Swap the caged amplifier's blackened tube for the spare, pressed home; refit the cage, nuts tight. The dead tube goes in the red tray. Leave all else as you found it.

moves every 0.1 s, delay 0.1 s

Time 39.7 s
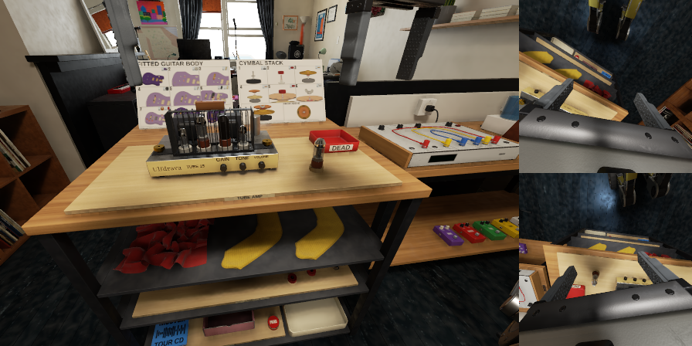C530 R541509330500600500412500453110e589479283 L460506293500600500412500453110e427469231 E472531

hold
B503500495
B510500484
B520499468
B530499453
R501501501 B538498441
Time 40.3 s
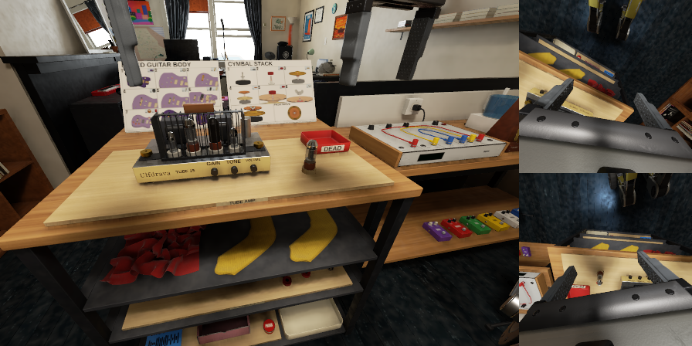C530 R541509330500600500412500453110e589479283 L460506293500600500412500453110e428469228 E472531

L501500501 B543498434
R501500500 L501500501 B545497430
B544497430
B541497435
B536498444
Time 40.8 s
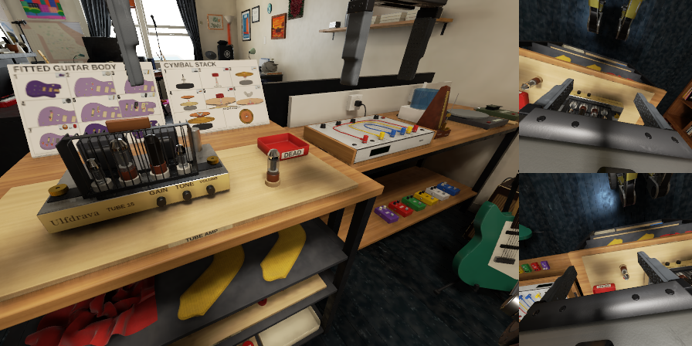C530 R541509330500600500412500453110e589479283 L460506293500600500412500453110e428469227 E472531

B528499456
B519499470
R500500499 B509500486
R499500500 L500500499
hold
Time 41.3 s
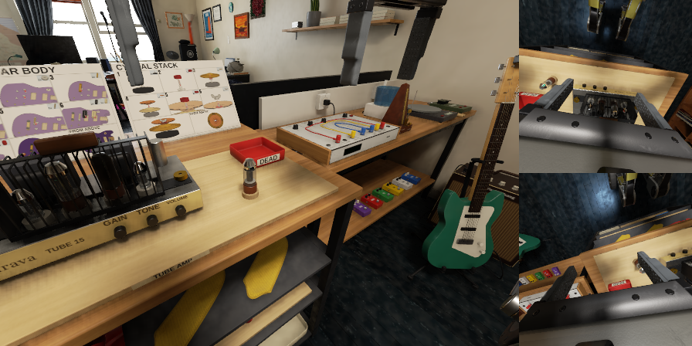C530 R541509330500600500412500453110e589479282 L460506293500600500412500453110e427469231 E472531

hold
hold
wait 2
E505500
E526500
E557499
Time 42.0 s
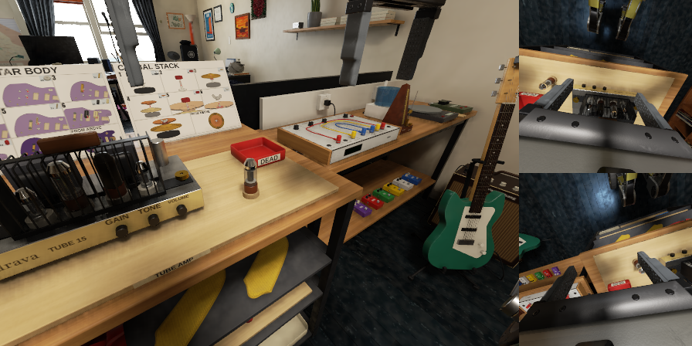C530 R541509330500600500412500453110e589479283 L460506293500600500412500453110e427469231 E472531

E587498
E602498
E596498
E570499
hold
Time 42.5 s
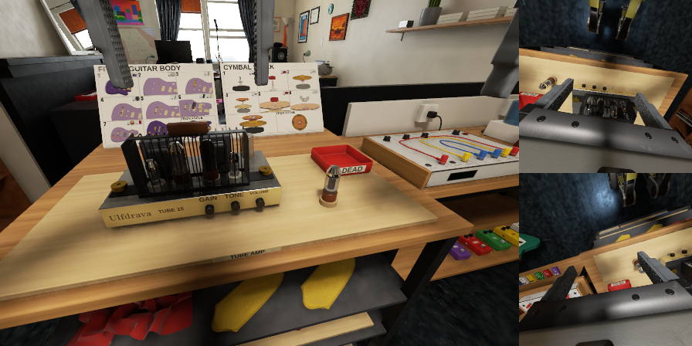C530 R578509305500600500400500492110e603479242 L489506303500600500400500492110e434469260 E495530

hold
hold
hold
hold
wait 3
R502500499501501501500
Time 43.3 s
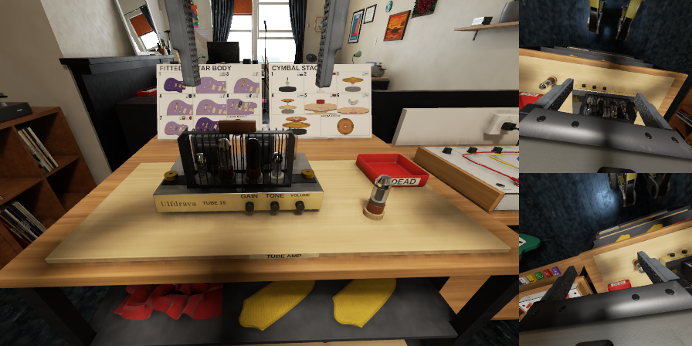C530 R588509294500600500400500506110e604479228 L499506304500600500400500505110e439469269 E503530

R504499498501504502500
R507498497502506503500
R509498496503508504500
R511498494504511505500
R513499493505513507500e508509484
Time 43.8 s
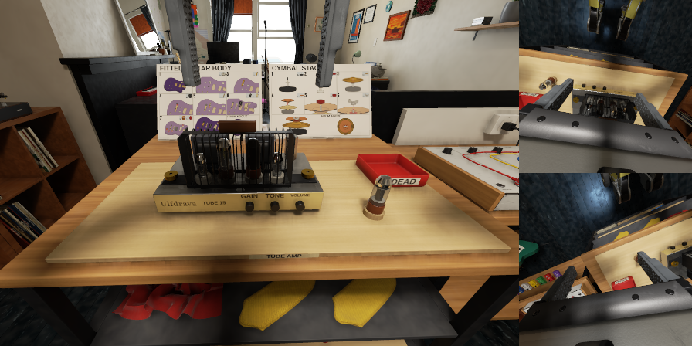C530 R591509292495600504401494516110e606481226 L499506304500600500400500505110e439469269 E503530

R514499493505515508500
R516499493505516510500
R517501493505517511500
R517503492505518513500
R516504493504519515500
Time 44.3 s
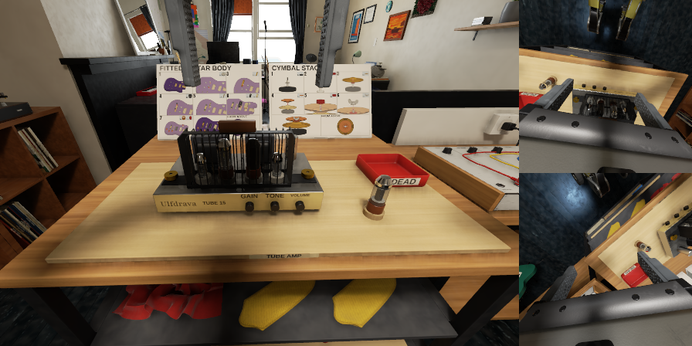C530 R598508289482597516411477539110e612489217 L499506304500600500400500505110e439469269 E503530

R515505495504519517500
R513506497503518518500
R511507499502518519500
R508508502500517521500
R504509504499515522500e513533499
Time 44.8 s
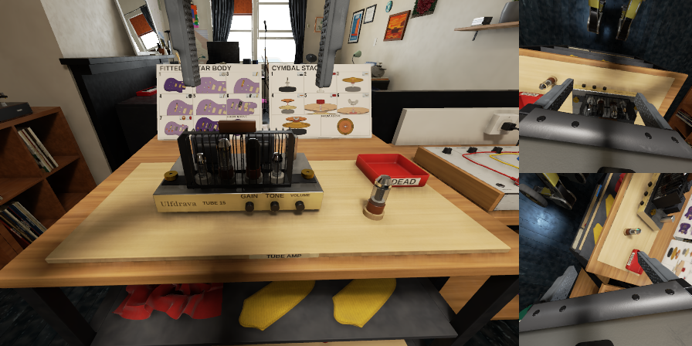C530 R606512287458584533445447565110e620504210 L499506304500600500400500505110e439469269 E503530

R500508508498513522500e514536506
R496507512497511522500e513535512
R492505515495509522500e511532517
R487503516493507521500e509528520
R482500518492505519500e507523523
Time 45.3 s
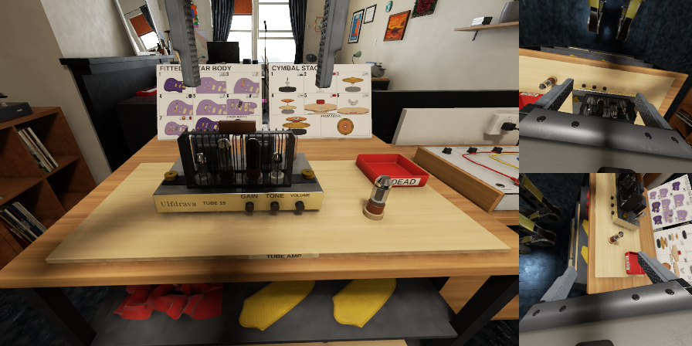C530 R605515293435564540486437577110e627522213 L499506304500600500400500505110e439469269 E503530

R478496520491503518500e506520527
R474493521490502517500e504516530
R470491522489501515500e502512535
R465492525487500512500e499506538 Le501499500
R459494531485499510500e495500542
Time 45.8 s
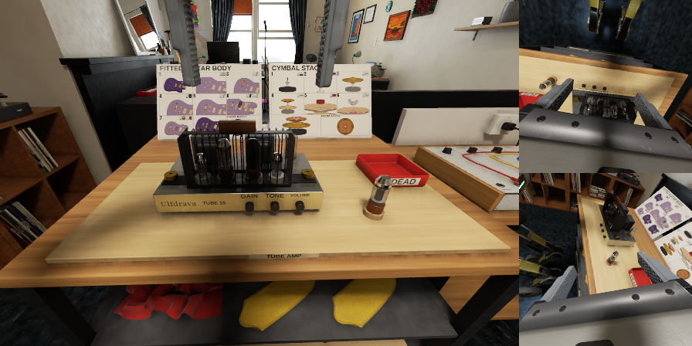C530 R591512304419548533507452587110e630532229 L499506304500600500400500505110e439469269 E503530

R450498539483499508500e492494548
R447506544483500504500e489491548
R450514542485502500500e486489545
R451519540486502498500e484488540
R453523537488503496500e482487537
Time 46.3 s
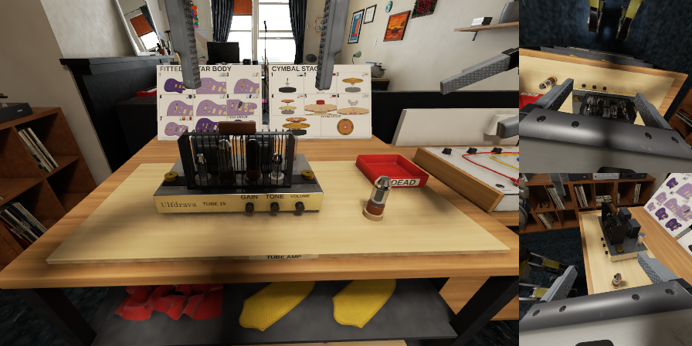C530 R565515324415550519510480597110e625529253 L499506304500600500400500505110e439469268 E503530

R456525533490503495500e481488534
R460526528491503494500e481489529
R465526524493503493500e482488524
R469525520495504492500e483490521
R473522516496503493500e484492518
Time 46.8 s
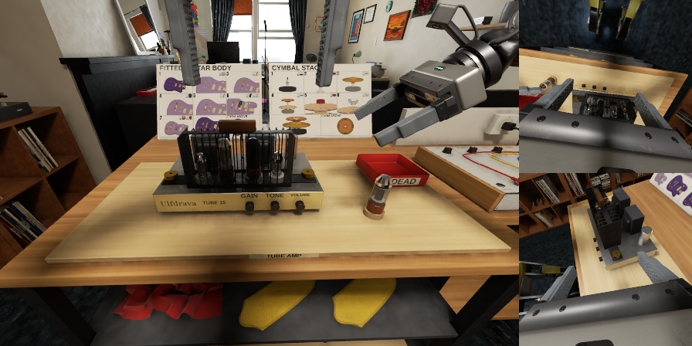C530 R543528340422561513513496599110e615522271 L499506304500600500400500505110e439469268 E503530

R478519513496503494500e485492515
R483515511497503495500e487492512
R486512508499502496500e490494509
R490509505500501497500
R494506503500501498500
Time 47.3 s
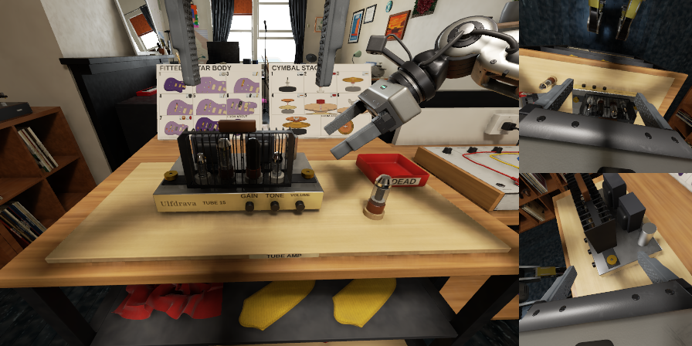C530 R533536346429569513517500598110e607518279 L499506304500600500400500505110e439469268 E503530

hold
hold
R499501501500500500460 L499501501500499500460
R493510505499500499460 L491505507498493497460
R486520509499500499460 L483510513495487495460
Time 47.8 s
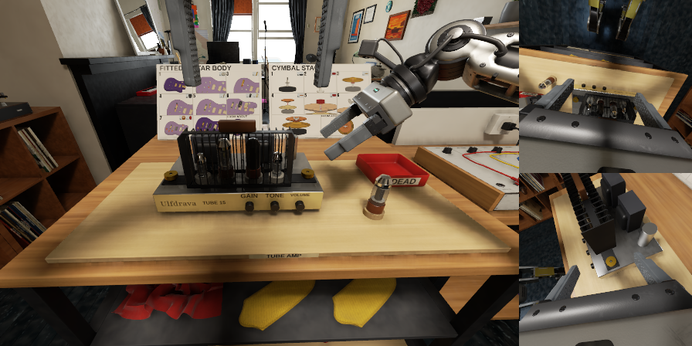C530 R531538347430570513518500598083e606518280 L499506305500600500400500504093e439469268 E503530

R485524509500500500469 L478512516494485494463
R489521504 L479512516494484494500
R494512501 L479511516494484493500
L478512517494484493500
L478512517495484494500
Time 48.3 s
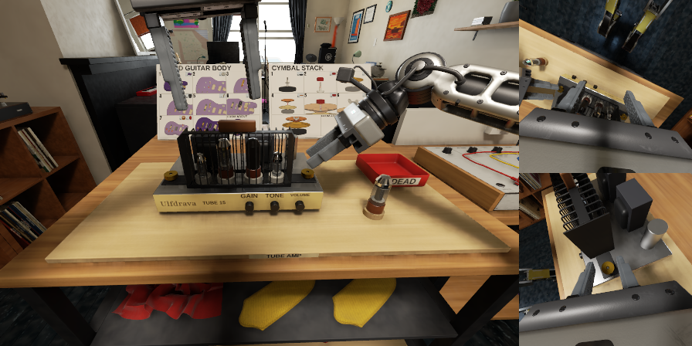C530 R525548350431571513518500598039e603521283 L487512313514599491404511475065e427473272 E503530

L479512517495483494500e476514507
L479512517494483494500
R500500500 L479511517494484494500
L479511517495484494500
L479512517495484494500e478517505
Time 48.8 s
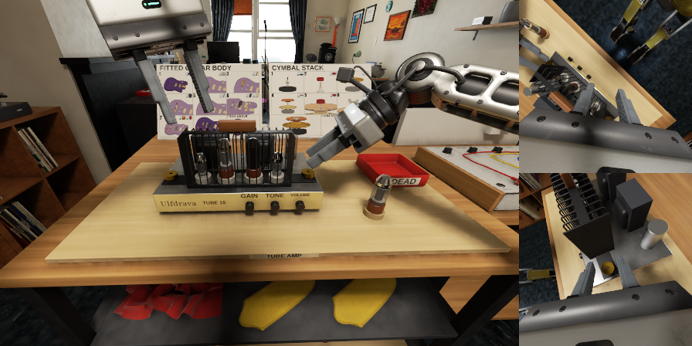C530 R525548350431571513518500598039e603521283 L476519322529595487418517445040e415480276 E503530

L479512518494484493500e478519506
L479511518494484493500
L479511518495484494500
L479511518495484494500e483518503
L478511518494484494500e483519503
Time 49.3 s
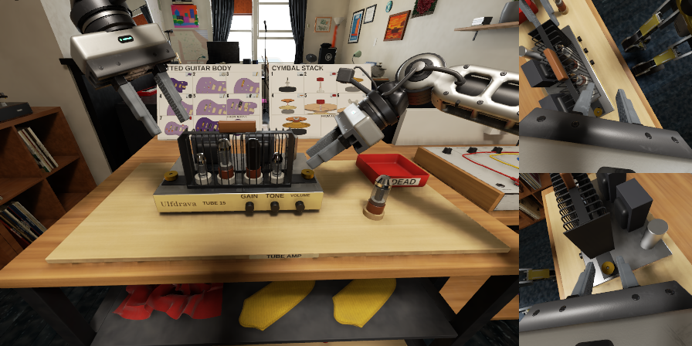C530 R525548350431571513518500598039e603521283 L465525332544589488440519422040e405489278 E503530

L478512518494484494500
L481512517495484494500
L483513516495484494500
L486514514495484494500e486518500
L489516513494484494500
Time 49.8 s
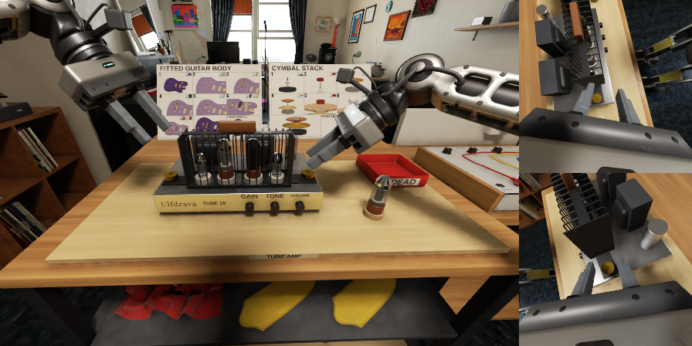C530 R526548350431571513518500598039e603521283 L455531340555583494466516407040e397498278 E503530

L493517511494483493500
L496518509495483493500
L499520507495484494500
L502521506494484494500e489515496
L505521504494485494500e489516495
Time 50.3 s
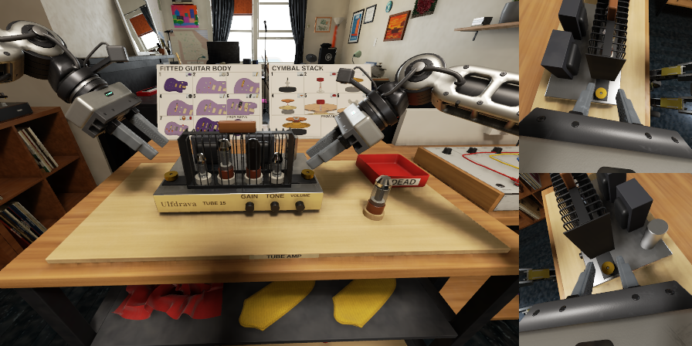C530 R526548350431571513518500598039e603521283 L452542346566575505500506400040e390506277 E503530

L505519503495486494500
L504512502497491497500
hold
hold
hold
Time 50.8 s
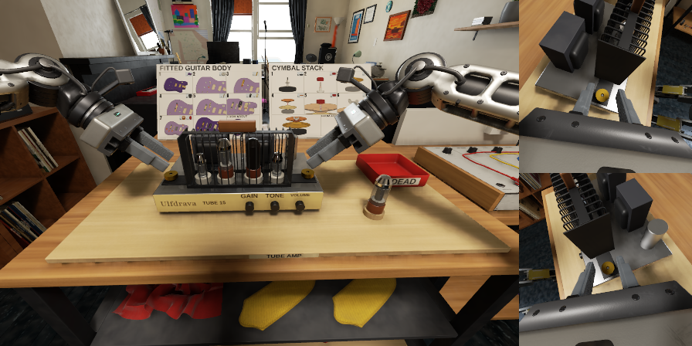C530 R525548350431571513518500598039e603521283 L453548347569571512517500401040e386510275 E503530

R494505501 L505504501501500500500
R489510502500499500496 L510509502501500499495
R488514502 L511514502
R491515502 L509515501
R494515500 L505513501
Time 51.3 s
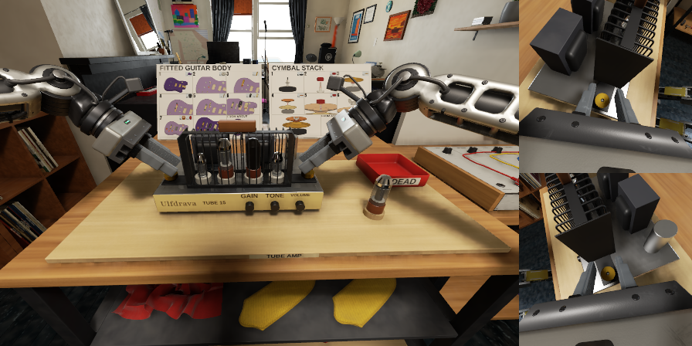C530 R522552350430571512517500598035e602523285 L457552348570570512517500401035e387511276 E503530

R498513501500500500494 L502512500500500500495
R501507503 L501507497
R504502505 L498503495
R516500501 L485501493
R529500497e516499486 L472501492
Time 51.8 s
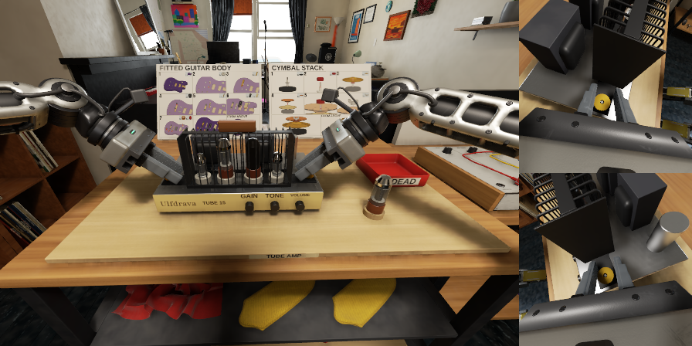C530 R521556351430571511517501599031e601525286 L458556348570570513517501401032e387513276 E503530

R524500493 L476502497
R507499492 L492502505499501501500
R485500496 L513500510
R473500502 L526500507e513491514
R477501505 L521499500
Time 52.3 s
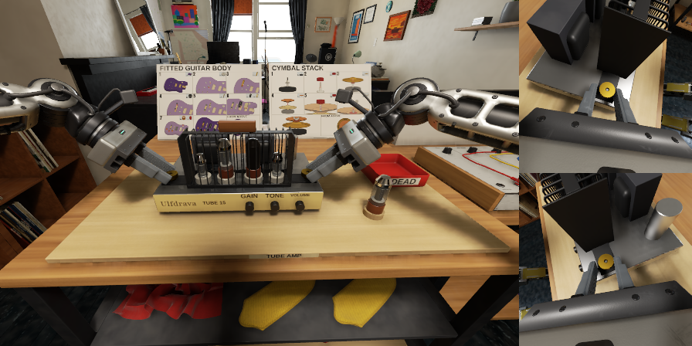C530 R525556349431571513518500598030e605525282 L454556348570571511516500401031e385514276 E503530

R493500507 L507499493
R514500504 L486500490
R528499498 L474500493
R523499494 L478500498
R507499492 L493500505
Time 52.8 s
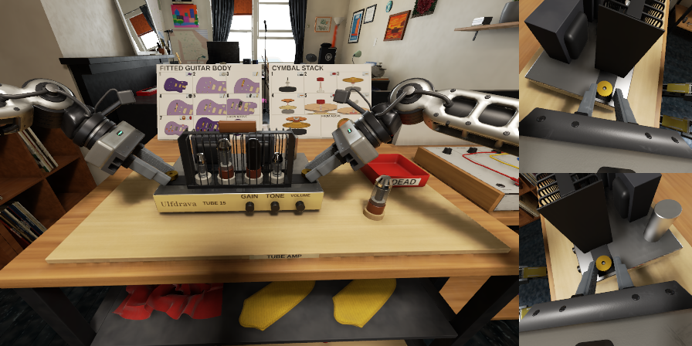C530 R528557350430571512517500599030e604525284 L451556347570570513517501401031e385514274 E503530

R485500496 L512500509
R473500502 L526500507
R477503506 L522500501
R493502507 L507500493e499496496
R515500504 L486500490e491500487
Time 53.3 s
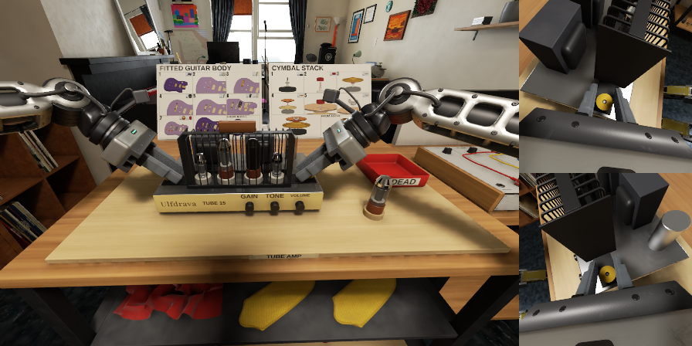C530 R521557350431571512517500598029e602525285 L458556348570571512516500401030e387513277 E503530

R527499498 L474500492e487508485
R524499494 L479500498e492510494
R508499492 L493501505e501506505
R486500496 L512500509
R473501503 L526500506
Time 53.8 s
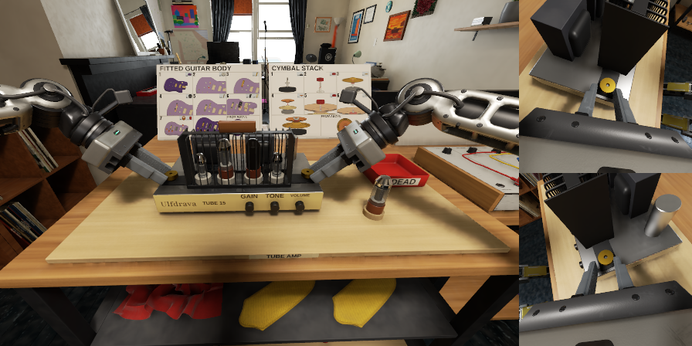C530 R528556348430571513518500598030e606525282 L451556348570571512516500401031e384516274 E503530

R478501506 L522500501
R493500507 L508500493
R514500504 L487500490
R527499498e514500488 L474500492
R523499494 L478500498
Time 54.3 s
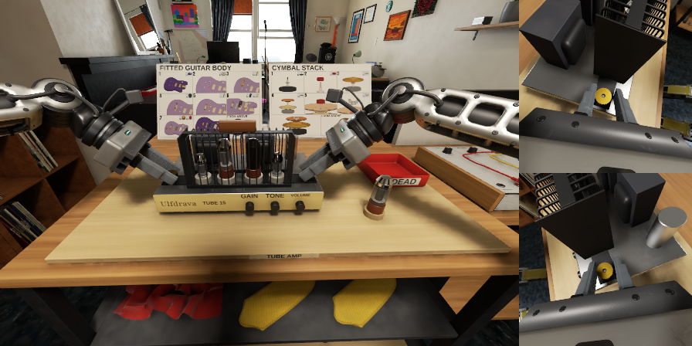C530 R524557350430571511517501599031e602525285 L454556347570570513517501401032e385515275 E503530

R507499492 L492500505
R485500496 L513500509
R473501502 L526500506
R477503506 L521500501
R493503507 L507500494
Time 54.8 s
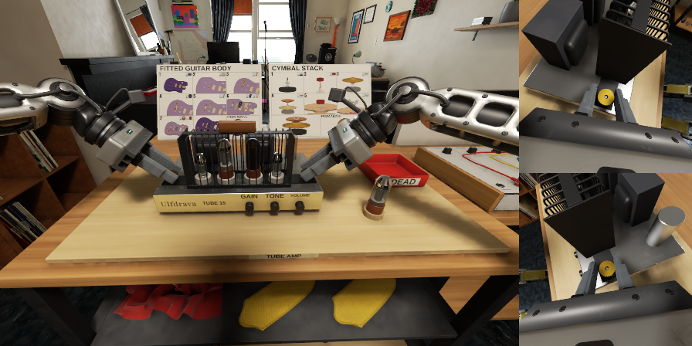C530 R522556350431571513518499598030e603525284 L457556349570571512516500401030e386515277 E503530

R514501504 L487500490e491500487
R527499498 L474500493
R524499494 L479500497
R508499492 L493500504
R486500496 L512500509
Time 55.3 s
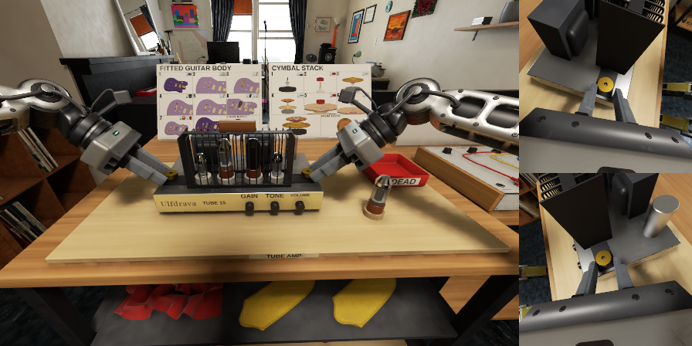C530 R528557349430571512517500598029e605526283 L450556347570570512517501401030e384516274 E503530

R473500502 L525501507
R476500506 L521500500
R492501507 L508500493
R514500504e505499495 L487500491
R528500497 L474500492
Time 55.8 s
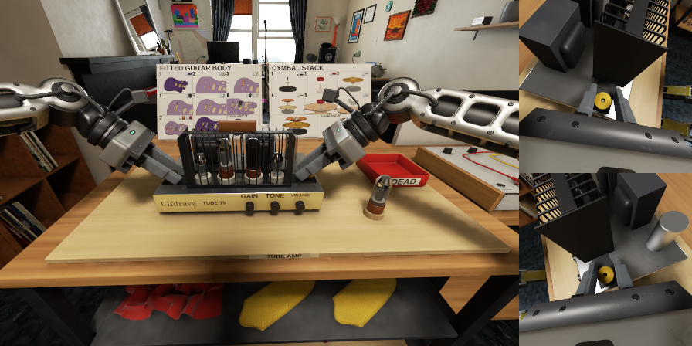C530 R521557351430571512517501599030e601525286 L457556347570571513517501401031e386515277 E503530

R524499494 L479500498
R507499492 L493500505
R485500496 L512500509e510494512
R473501502 L526500506e512491513
R478501506 L522499501
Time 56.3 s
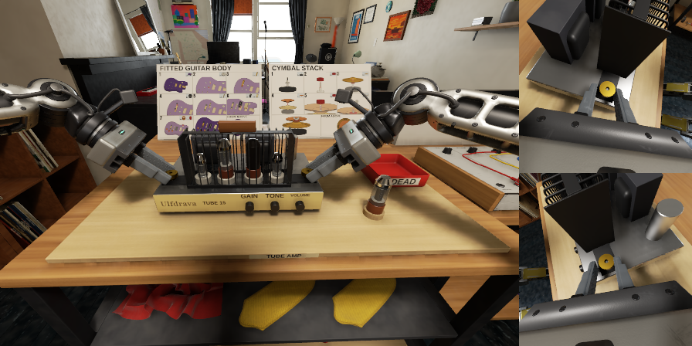C530 R525556349431571513518500598030e605525283 L454556348570571511516500401031e385516276 E503530

R493501507 L507500493
R514500504 L487500491
R527500498 L474500492
R524499494 L479501498
R508500492 L492501505
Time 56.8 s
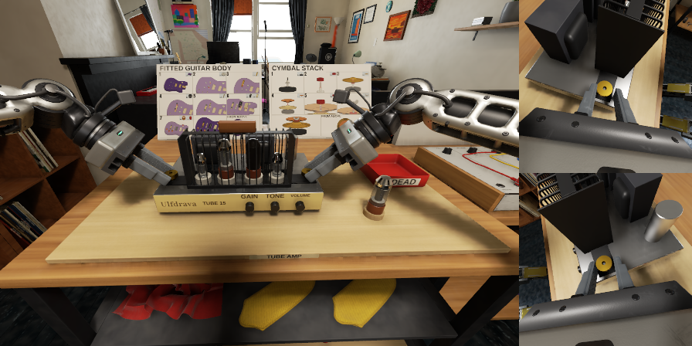C530 R527557350430571512517500599030e604525284 L451556347570571513517501401031e384516274 E503530

R486500496 L513500509
R473500502 L526500506
R476500506 L522499501
R492501507 L507500494
R514500504 L487500490e491500487
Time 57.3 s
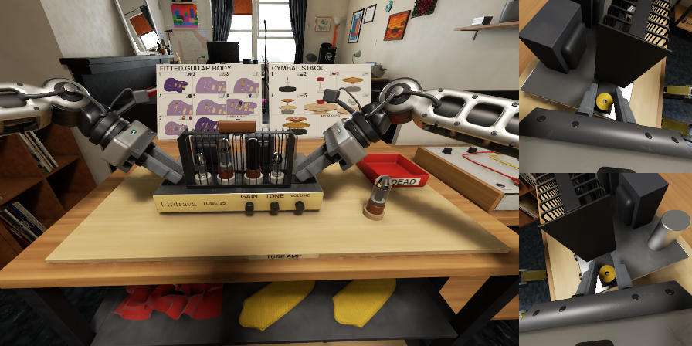C530 R521557350431571512517500598029e602525285 L458556348570571512516500401030e387515278 E503530

R528500499 L474500491
R525500499 L480500492
L492501494
hold
hold
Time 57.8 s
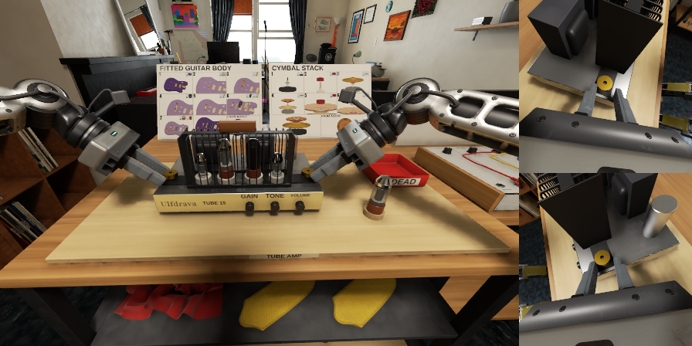C530 R528557350430571511517501599030e605526283 L450556346570570513517501402031e383516273 E503530

hold
R501500497 L500500503
R497500492 L502500508
R484500495e496495503 L514500510
R473500502e486492511 L526501506
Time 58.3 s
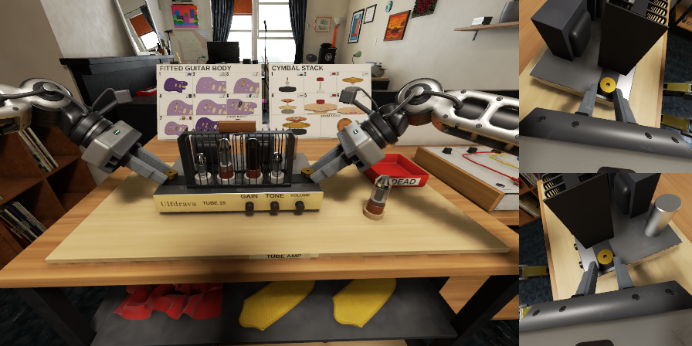C530 R528557348431571513518500598030e606526282 L451556348570571512516500401031e384516274 E503530

R477500507e484496513 L521500500
R492500508 L507500493
R514500504 L487499490
R527500499 L474500492
R523500494 L478501497
